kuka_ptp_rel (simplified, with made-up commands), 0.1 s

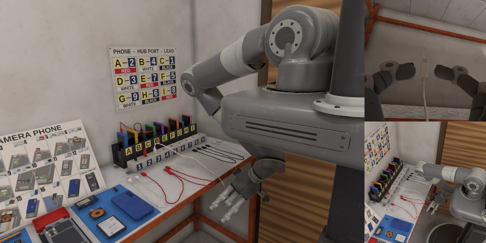R joints 11 101 -26 120 3 -103 -52, 352 -177 682, 61 9 -78, -19 98 -3, 27, tips 0 -27 158, 30 125 157, 0 24 160, -30 122 159. Torso joints 909. Base. Camera -108 535 1267, 68 -68 -27, -72 -70 -4

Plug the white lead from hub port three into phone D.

GRIP(18.4)
SET_thumb({thumb_x 0.0, thumb_y 2.5, thumb_z 0.0})
SET_middle({middle_x 0.0, middle_y -2.6, middle_z -0.1})
SET_ring({ring_x 0.0, ring_y -1.3, ring_z 1.2})
